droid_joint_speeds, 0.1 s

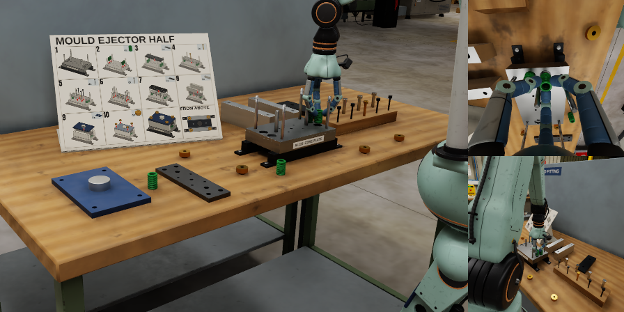R joints -34 16 124 -4 37 -110, 320 216 1001, -1 0 -100, -84 54 1, 16, tips 0 -17 146, 14 8 146, -14 8 146. Torso joints 318. Base. Camera -606 1267 1380, 72 -60 -35, -63 -78 4

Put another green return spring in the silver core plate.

[0.02, 0.01, 0.03, 0.00, -0.04, -0.01, 0.99, 0.000, 0.000, 0.000, 0.000, 0.000, 0.000, 0.000, 0.000, 0.000, 0.000, 0.000, 0.000, 0.00]
